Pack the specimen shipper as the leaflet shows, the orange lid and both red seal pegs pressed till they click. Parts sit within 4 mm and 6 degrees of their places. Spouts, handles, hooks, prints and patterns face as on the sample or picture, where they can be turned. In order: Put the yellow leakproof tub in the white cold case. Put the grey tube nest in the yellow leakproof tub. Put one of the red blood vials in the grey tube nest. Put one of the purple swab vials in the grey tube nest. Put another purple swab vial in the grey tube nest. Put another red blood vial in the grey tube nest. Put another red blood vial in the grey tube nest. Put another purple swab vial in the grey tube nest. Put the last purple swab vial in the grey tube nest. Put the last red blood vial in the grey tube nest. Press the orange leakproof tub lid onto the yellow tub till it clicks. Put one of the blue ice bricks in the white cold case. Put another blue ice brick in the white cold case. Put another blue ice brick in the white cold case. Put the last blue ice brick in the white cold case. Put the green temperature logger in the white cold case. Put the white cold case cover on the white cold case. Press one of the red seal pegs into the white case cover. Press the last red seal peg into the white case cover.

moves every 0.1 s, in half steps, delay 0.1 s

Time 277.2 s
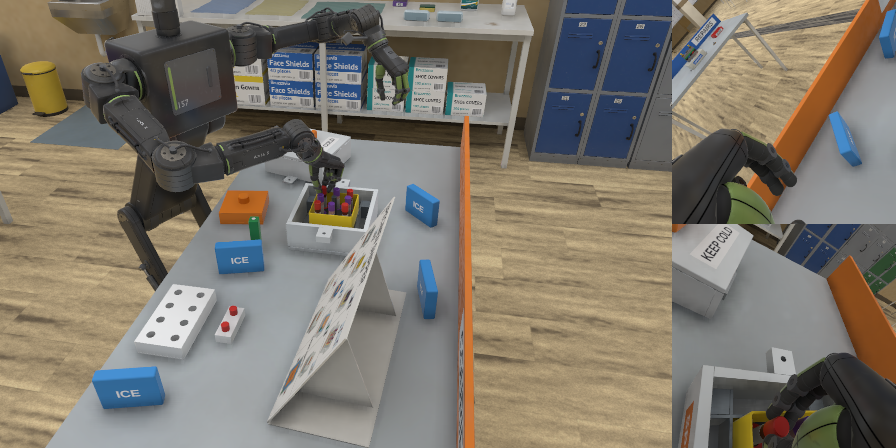C534 R493691567498600499567502574009t516533625i525558626m506557626r490543556l478541551e414642511 L541644615501600501423500564030t515476625i523431626m506431625r490460566l478461559e494616698

hold
R498500501t500506498i499496499m500498499
Rt500501500i500499500m500499500
Rt500498500i500502500m500502500
R496496499t500496500i500504500m500504500
R496490499t500492499i501511499m500511499r500499502l500499501
R498478501t500499500i499503500m500503500r500500503
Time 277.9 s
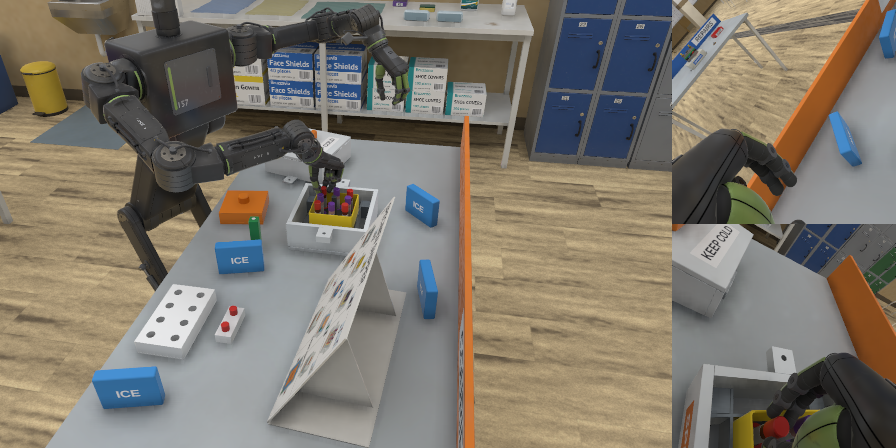C534 R493691567498600499567502574016t516529625i525561626m506560626r490543556l478541551e414642511 L541644615501600501423500564030t515476625i523431626m506431625r490460566l478461559e494616698

R496458501t499490500i499511500m500512500r500500504l501498505
R488444502500498500500t499488500i499514500m500515500r500499503l501499504e503468491
R461444508500490500500m500514500r500499503
R431458514500482500500r500497504l500500502
R406484522502476499500r500498504
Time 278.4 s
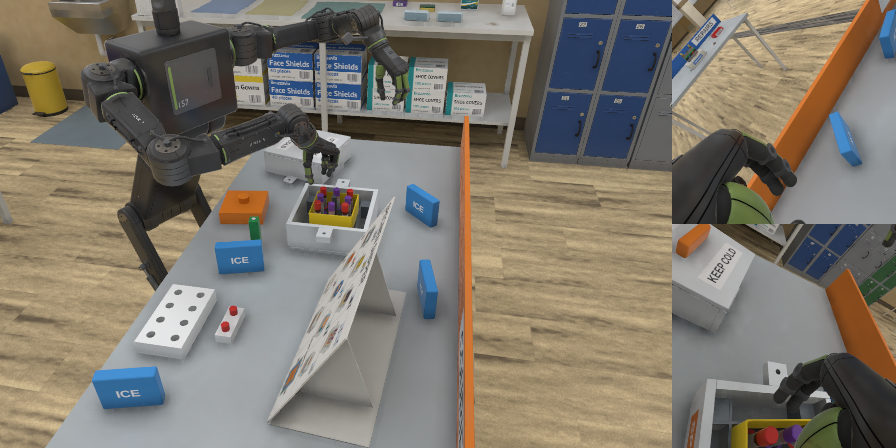C534 R488680568498600499563502577048t515516624i524578626m506579626r490542561l478540555e413636508 L541644615501600501423500564030t515476625i523431626m506431625r490460566l478461559e494616698

R398512522502474499500l500500502
R394530523500474500500r500500502
R397538525500474500500l501500502e454522478
R399542524500474500500
R401542523501474502500r500500501
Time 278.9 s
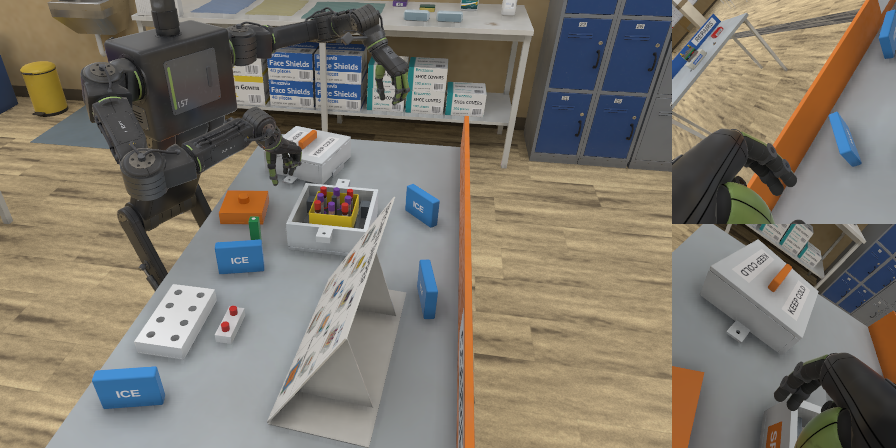C534 R462685574499600499544501590050t515514624i524579626m506580626r490540565l479539558e400641501 L541644615501600501423500564030t515476625i523431626m506431625r490460566l478461559e494616698

R402542523501476502500l500500501
R406540520500476500500
R422532517502480499500
R439524514502484501500
R457518509501488502500
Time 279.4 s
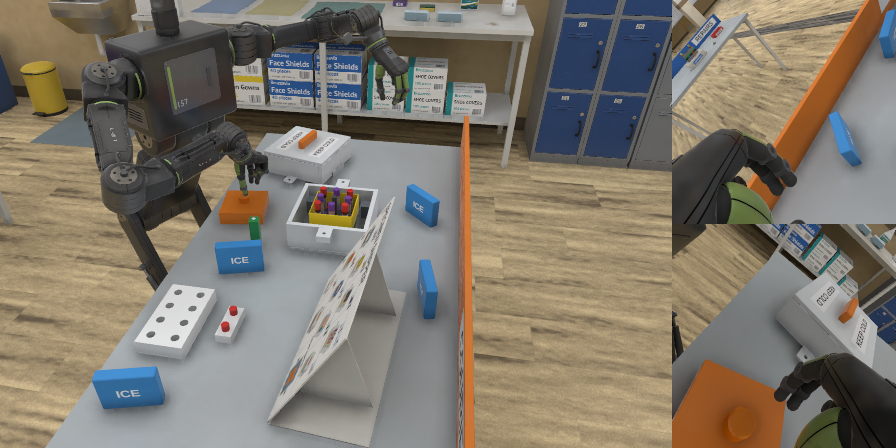C534 R439695580499600500524500597050t515514624i524579626m506580626r490540566l479539559e389647498 L541644615501600501423500564030t515476625i523431626m506431625r490460566l478461559e494616698

R475510506
R487504504500498500500
hold
R498498499
hold
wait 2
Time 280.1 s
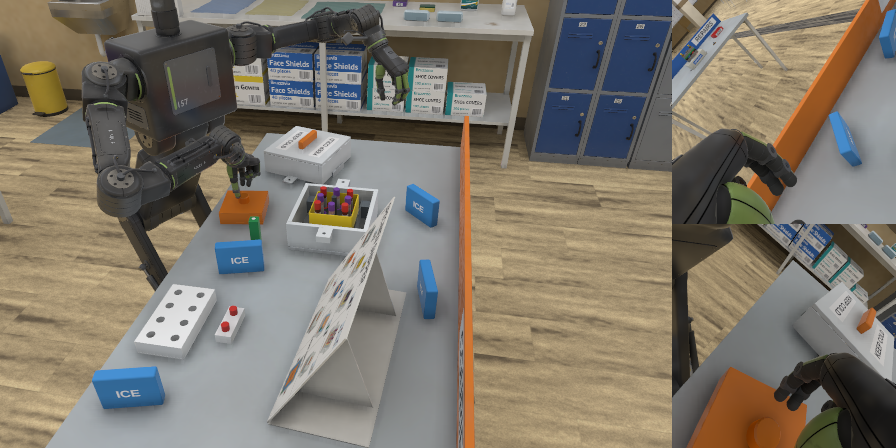C534 R434697581499600500520500598050t515514624i524579626m506580626r490540566l479539559e386649497 L541644615501600501423500564030t515476625i523431626m506431625r490460566l478461559e494616698

hold
R500500500
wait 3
R496504501
R496512501
R496522499499498498500
